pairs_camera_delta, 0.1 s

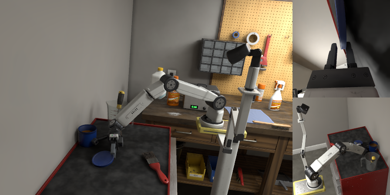R -147 250 1056, 4 56 -83, 2 83 56, 19. Camera 617, 8 -94 -32

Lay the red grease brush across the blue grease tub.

position x=+18 y=-6 z=+4
